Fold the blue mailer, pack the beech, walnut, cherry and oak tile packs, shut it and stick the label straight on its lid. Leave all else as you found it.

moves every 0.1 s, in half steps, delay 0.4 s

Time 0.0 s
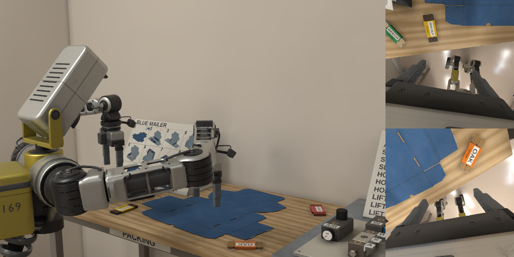C510 R508623628500600500550500413110e500579557 L430607677500600500550500413110e367564710

hold
R500496500 L500496500
R500488500e500488500 L500488500e500488500
R500474500e500474500 L500474500e500474500
R500462500e500462500 L500462500e500462500
R500454500e500456500 L500454500e500458500
R500448500e499454502 L500448500e501454498
R500452500e500458500 L500454500e501458498
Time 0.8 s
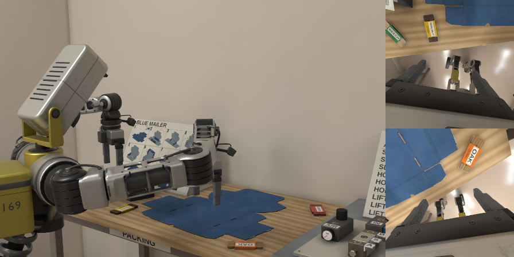C510 R508620628500600500550500413110e500576557 L430604677500600500550500413110e367561710

R500462500e500462500 L500462500e500462500
R500464500e500462500 L500464500e500462500
R500464500e500462500 L500464500e500462500
R500462500e500462500 L500462500e500462500
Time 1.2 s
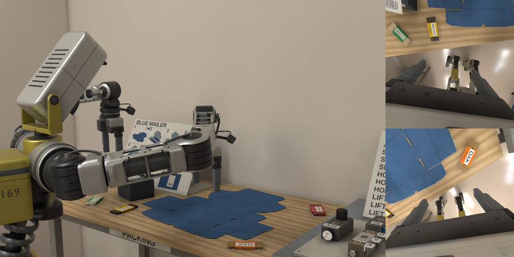C510 R508609628500600500550500413110e500566557 L430593677500600500550500413110e367552710

R500464500e500462500 L500464500e500464500
R500466500e500464500 L500466500e500464500
R500464500e500464500 L500464500e500464500
R500462500e500464500 L500462500e500464500
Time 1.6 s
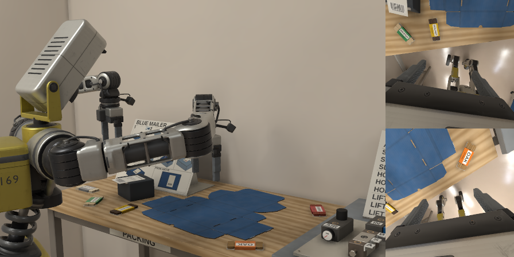C510 R508601628500600500550500413110e500558557 L430585677500600500550500413110e367543710

R500464500e500464500 L500464500e500464500
R500464500e500464500 L500464500e500464500
R500466500e500466500 L500466500e499466502
R500466500e500466500 L500466500e499464502
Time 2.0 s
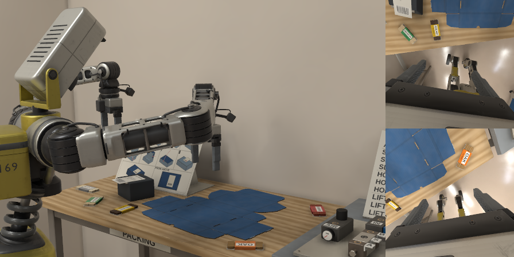C510 R508593628500600500550500413110e500550557 L430577677500600500550500413110e367535710

R500472500e501466498 L500472500e499464502
R500482500e501474498 L500482500e499474502
hold
hold
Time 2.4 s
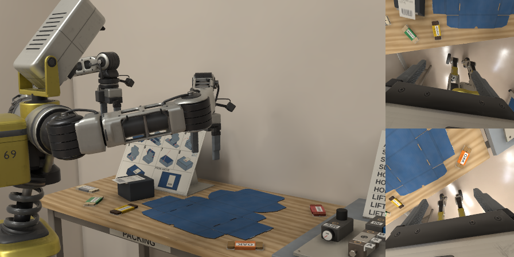C510 R508585628500600500550500413110e500542557 L430570677500600500550500413110e367528710

hold
hold
hold
hold
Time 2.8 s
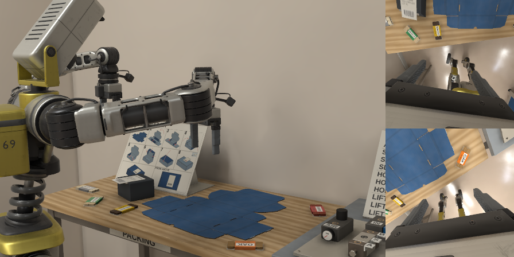C510 R508583628500600500550500413110e500539557 L430568677500600500550500413110e367524710

L500502494496496499500
L501508480486490498500
L502512461475484499500
L505514443465474501500
L508514427452464501500e487514503
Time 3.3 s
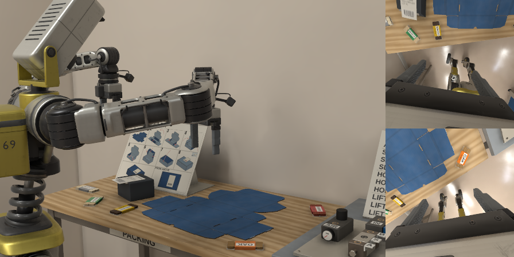C510 R508583628500600500550500413110e500539557 L430567677500600500550500414110e367525710

L510506413443452505500
L514492406432442512500
L520478404424434520500
L530462413417426529500
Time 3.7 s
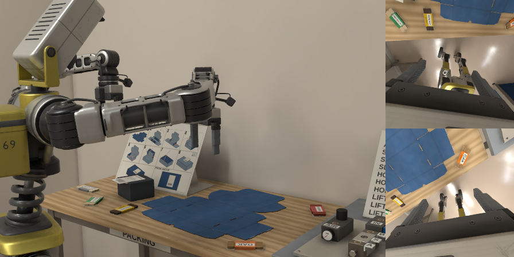C510 R508583628500600500550500413110e500539557 L431570667502598478563482425110e365528711

L541448428410420539500e473528501
L551440452405418550500
L560438479405418559500
L564446507403420564500
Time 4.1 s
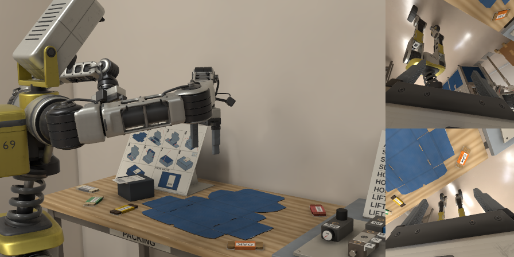C510 R508583628500600500550500413110e500539557 L434568647512575435591465476110e361534712

L568460533404424569500
L564480553406428569500
L557500566413434565500
L545516571421442559500
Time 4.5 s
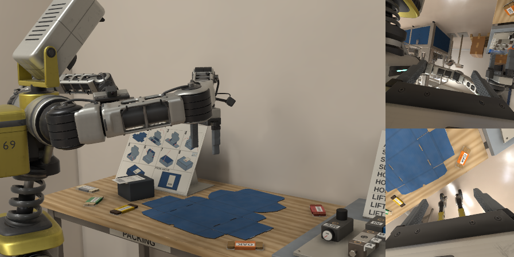C510 R508583628500600500550500413110e500539557 L446555639539530413589513545110e356540712

L535528568429450553500
L523534560440458546500
L514532547453468535500
L507526533468476524500
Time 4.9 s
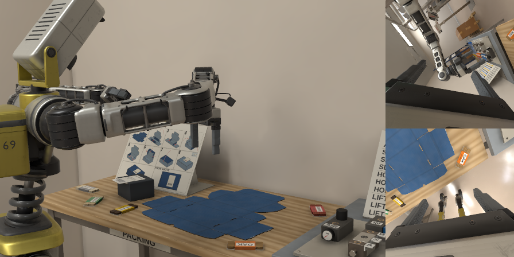C510 R508583628500600500550500413110e500539557 L459552650573506432536581546110e350545711

L503518519482486514500
hold
L501502502499498502500
hold
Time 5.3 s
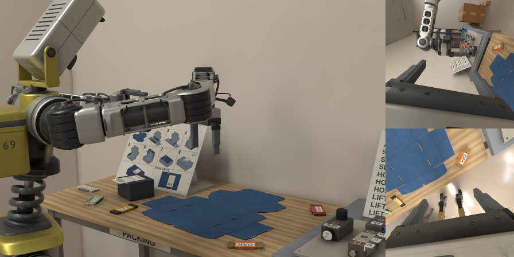C510 R508583628500600500550500413110e500539557 L463559662588507453498599512110e347547710

L501498498
hold
L501500502498500501500
L506500508493496504500
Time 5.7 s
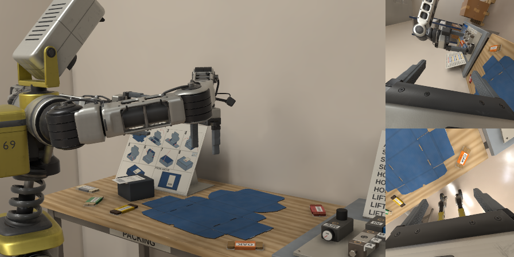C510 R508583628500600500550500413110e500539557 L464561664590509457493600507110e346547710

L514496516483488510500
L522496525472480517500
L526498532464474523500
L527504539455468529500
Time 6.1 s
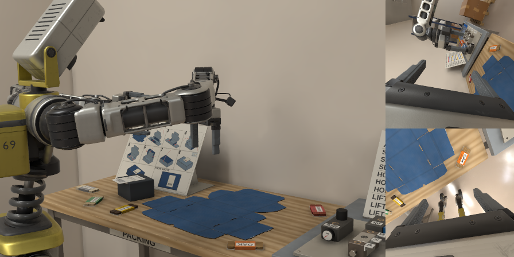C510 R508583628500600500550500413110e500539557 L464561664590509457492600505110e347547710

L526510542447462535500
L521516543442456538500e523494508
L512526539436452543500
L502536532433450546500
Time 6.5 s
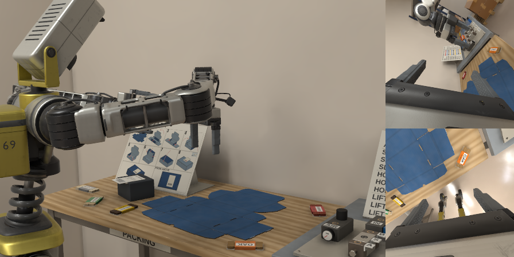C510 R508583628500600500550500413110e500539557 L469560670594515469479596481110e350544711

L490542522432446550500
L475546510434444552500
L459548497439444556500
L446546487445446557500e534488503
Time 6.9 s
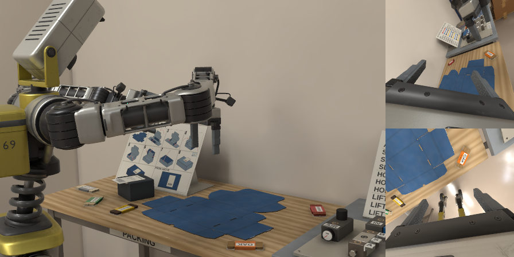C510 R508583628500600500550500413110e500539557 L473565679593535490468566432110e356542712

L436540478451448557500e535490501
L425532471459450557500e533488501
L421520470470454556500e533488501
L421510470477462554500
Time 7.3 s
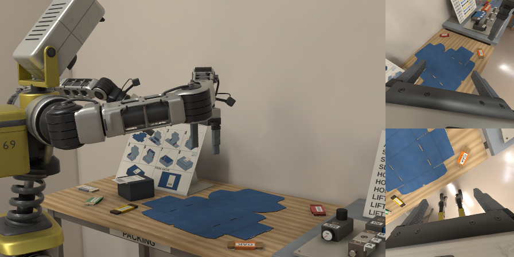C510 R508583628500600500550500413110e500539557 L466575680573568501487515402110e363539713

L425504473484468550500
L434498477491474541500
L445494483495478534500e521496500
L458492488497484526500
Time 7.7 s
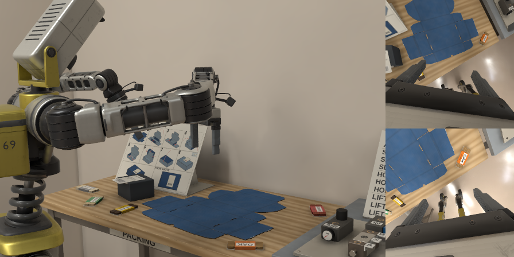C510 R508583628500600500550500413110e500539557 L450581674538592500523490403110e369537713

L472494494497492518500
L487498496500496508500
hold
hold
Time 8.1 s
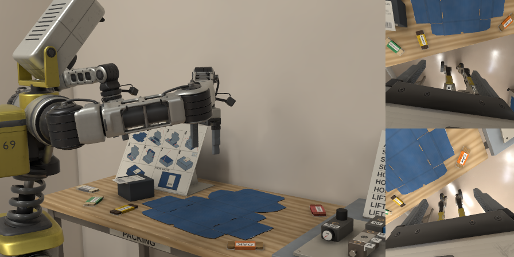C510 R508583628500600500550500413110e500539557 L436580670511599498544494410110e373535713

hold
B503500504
B512500517
B525501534
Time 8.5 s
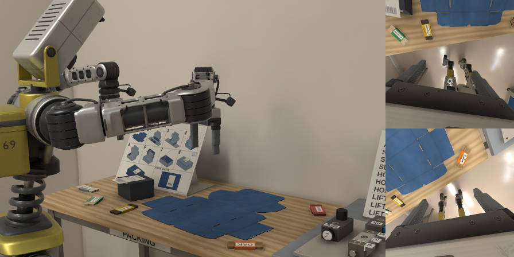C510 R508583628500600500550500413110e500539557 L433579669505600498547496412110e373534713

R503502505 L503502505 B537502550
R502502507 B543502558
L499500502 B542502558
B536502550
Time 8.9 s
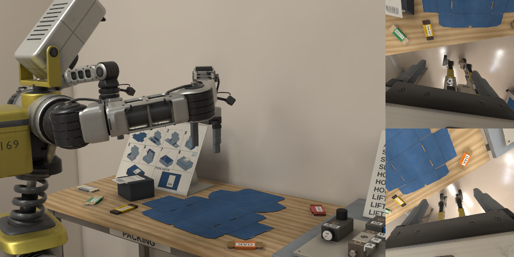C510 R509583636500600500554500416110e506539565 L433579673505600499551496414110e371534715

B526501536
B513500517
B509500503
R500498494 L499498496 B519500496
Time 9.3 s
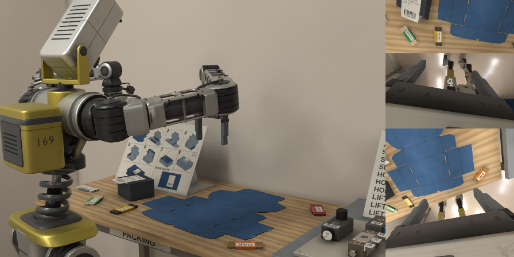C510 R514583667500600500567500426110e522539596 L433579691505600499565496424110e364534720

B534500495
B543500495
B541500496
B529500497
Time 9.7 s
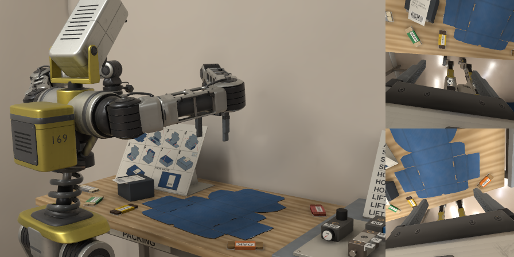C510 R516582673500600500570500428110e527539604 L434579695506600500567496426110e366534723

hold
hold
hold
hold
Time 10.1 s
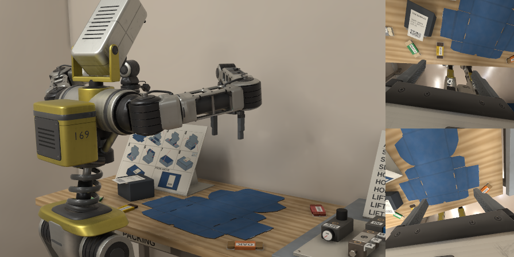C510 R530583685500600500568500427110e539539613 L448579707505600499566496425110e379534735

hold
hold
hold
R519540491500500500460 L520532518500500500460
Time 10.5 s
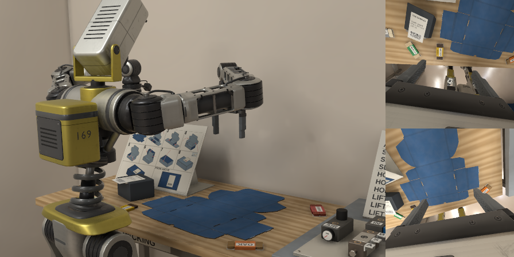C510 R530583684500600500569500427110e539539613 L448579707505600499566496425110e379534735

R540582484500500500460 L540564536499500502460
R549600480500500500460 L548578542499500502460
R547594480500500500460 L546576544501498502500
R545592479500500500460 L544576543
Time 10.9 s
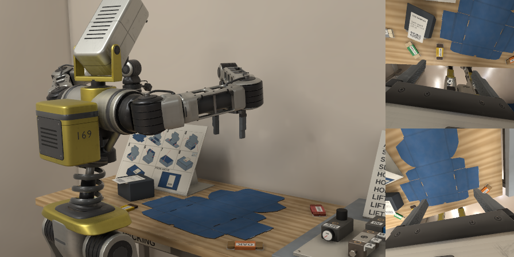C510 R531586683500600500569500427098e539540612 L449582708506600499566496425110e380535736

R545594479500500500469e505538481 L546576544502500501460
R547596480e503536482 L548576544500500500460
R547594480e500542485 L546576542500498500460
R545594479e498540493 L546576542502498501500
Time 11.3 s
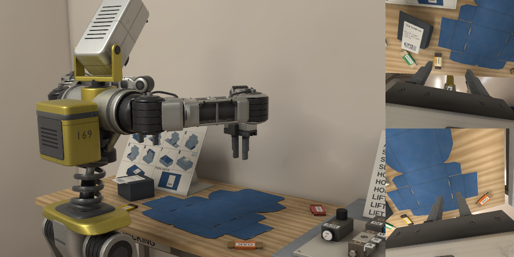C510 R541607679500600500569500427021e542551607 L460598717503600499567497426070e389542738

R547594480 L546576544
R547594482 L548576544502500501500e551526495
R542588483501502498500 L546576544
R526554489 L548574542
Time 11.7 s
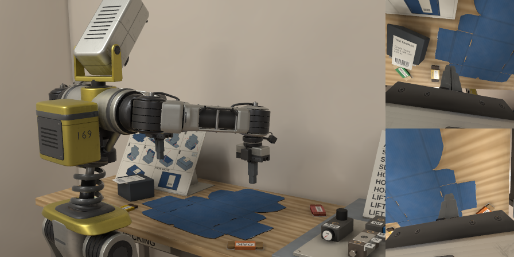C510 R552628674500600499569500427000e542560604 L470615727502600499567498426000e398548738

R507518496 L546576542500498500500
L546576544
L545570541502500501500
L528542525502500501500
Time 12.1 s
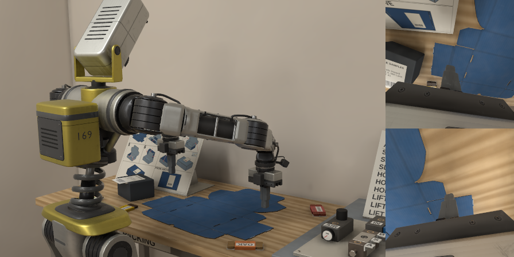C510 R560645671500600500568500427000e540568605 L480632736501600500567499426000e410555737

L510514507
hold
hold
R497526503 L500526500
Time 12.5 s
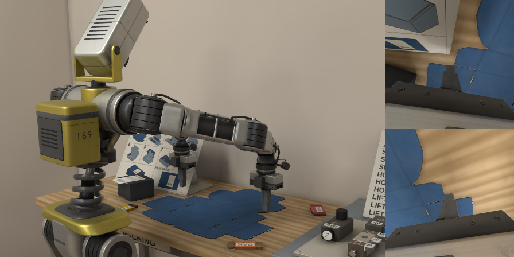C510 R560646671500600500568500427000e540568605 L488645743500600500568500427000e422564732

R495552505 L498552499
R493554504 L501554498e516524486
R495538503 L503538497
R498520499 L501520496
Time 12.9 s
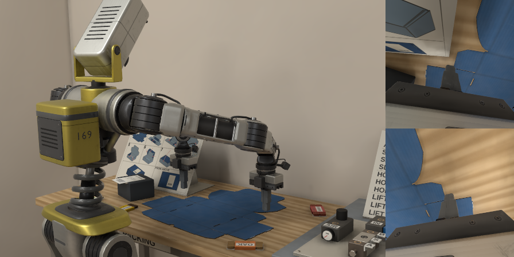C510 R560647671501600500568500427000e539569606 L488647743500600500568500427000e423566731

hold
hold
R496502507 L505504495
R491502510 L510502493
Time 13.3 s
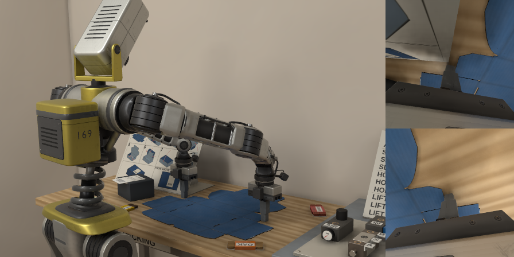C510 R559656671500600500568500427000e537573609 L488656743500600500568500427000e425570729

R491502510 L511502491
R495500505 L506500493
R495492505 L506492493
R495482505 L506482493
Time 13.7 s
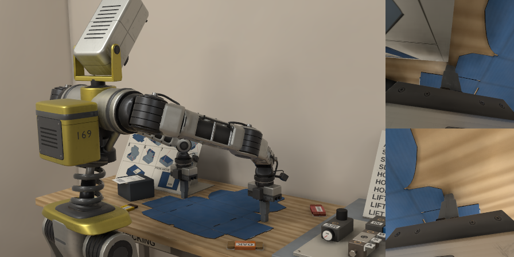C510 R558656672501600499568499427000e536574609 L489656742500600500568500427000e426570728

R493472509 L508472494
R491470510 L508470492
R491472510 L509472490
R489474509 L511474489
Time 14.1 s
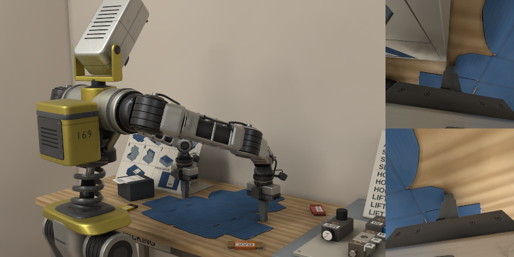C510 R558654672501600499568499427000e537573609 L489654742499600501568501427000e425569729

hold
R494494507 L506494493
hold
hold
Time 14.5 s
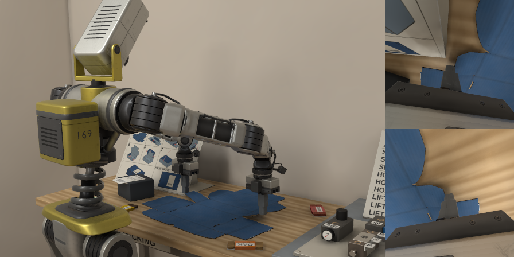C510 R557648673501600499568499427000e538570608 L490649741499600501568501427000e425566730

R506514493 L495512505
R514526485 L486526515
R513534485 L486536515
R506534493e495510505 L493534509
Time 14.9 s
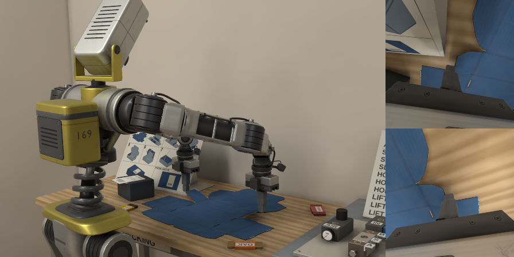C510 R557648674501600499568499426000e538570608 L490648741499600501568501427000e425566730

R502524499 L499522502
R501506502 L502506499
R492498506 L507498491
R487496511501500502500 L512496487
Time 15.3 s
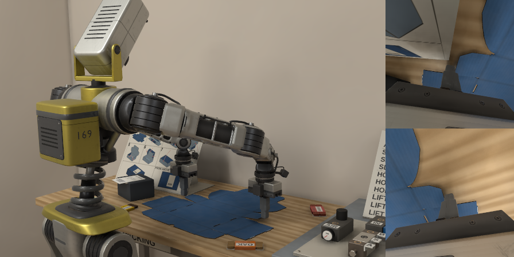C510 R559655671500600500568500427000e537573608 L488655743500600500568500427000e424569729

R490488512505500505500 L511488489495500496500
R493478510508500508500 L508476492490500491500e491488510
R488466513512500510500 L511466489489500489500e480480513
R483460516515500513500 L517462484487500486500
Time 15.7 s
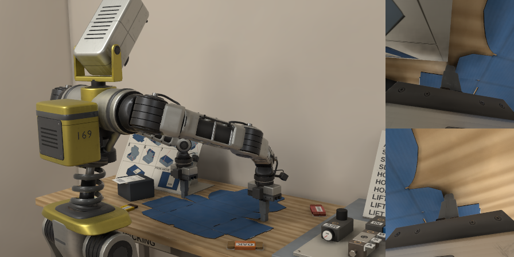C510 R558655672500600500568500427000e537573609 L489655742500600500568500427000e425570729

R477462523515500514500 L521462477485500486500
R474464528515500514500 L527462470485502486500
R468468535515500514500 L532468465485502487500
R463476537515500514500 L535476462485500487500
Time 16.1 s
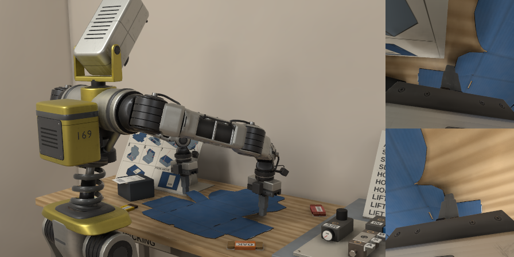C510 R556649674493599508567510427000e539571605 L491649740507599493568490427000e422567731

R462484539513500512500 L538484461487500488500
R462492539512500510500 L538492461489500489500
R462504539508500508500 L538504461492500492500
R464516540506500508500e484510527 L535514462491500493500
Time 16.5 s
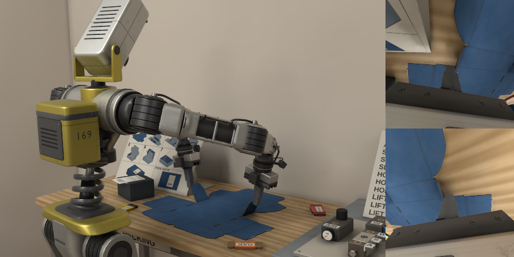C510 R550642681483597518566524429000e540570604 L497642734516597482566476429000e420566732

R467526537507500506500e484514527 L533526463493500494500
R471532531507500506500e481520524 L529534469493500494500
R477538525 L523540475
R483540518 L517540482
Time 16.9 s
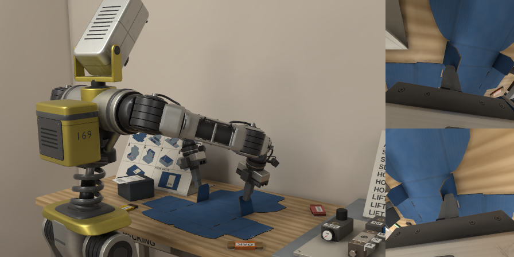C510 R542642689477594524564533431000e537573608 L505642725523594475564466431000e424569729

R489536511 L511536489
R494528507 L506528493
R497516503 L503516497
R500502500 L500502500
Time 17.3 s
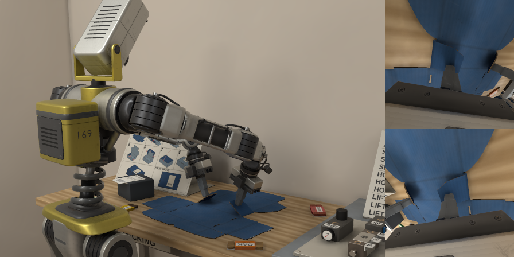C510 R537650695474593527563537432000e533577614 L510650719525593472563463432000e430575725

R509472490499500498500 L491472510503500503500e489476518
R520440479495500495500 L480440521505500505500e479454531
R535424464490500491500 L468424535509500507500
R541430457487500488500 L459430543513500512500
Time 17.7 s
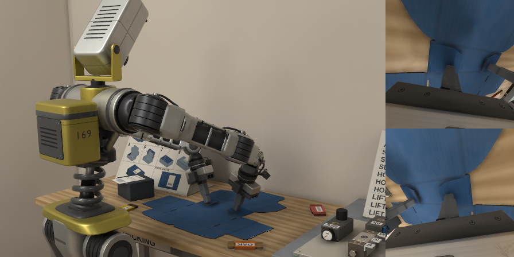C510 R536653696475593527563537432000e531579615 L511653719525593473563463432000e431576723

R543444456483500485500 L456444546516500517500
R534458453481500484500e519458484 L456458538518500517500
R503486438485500487500e520472458 L440486508513500514500
R470510421490500491500e521490431 L422510476510500509500
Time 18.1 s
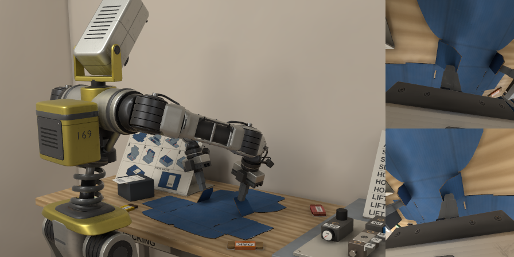C510 R542639689481596521565529430000e538570609 L505639725520596479565471430000e425566730

R452524410493500494500e518500426 L413522461507500506500
R450524409493500494500 L412522459506500508500
R452524410493500494500 L411524461506500508500e445492512
R452524412493498496500 L414524459507500506500
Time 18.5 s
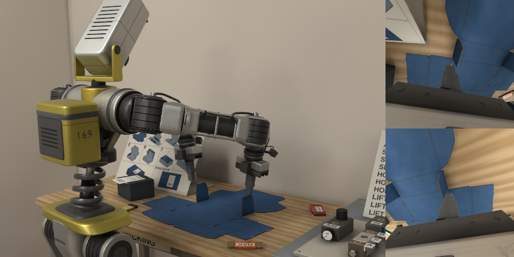C510 R543635676491599511567514427000e542565599 L492635728510599490567486427000e417560734

R452524412491498495500 L414522459505500505500
R452524412491500493500 L412524459504500507500
R452522412493500494500 L411524461506500508500
R455520417493500496500 L417522462506500508500
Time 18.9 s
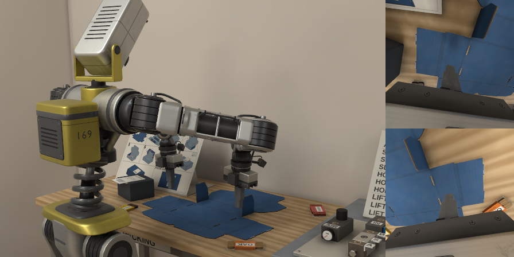C510 R533640656495600506568508427000e544565584 L473640719506600495568493427000e404559737

R473512449 L450512478
R490506483
L500502500
hold
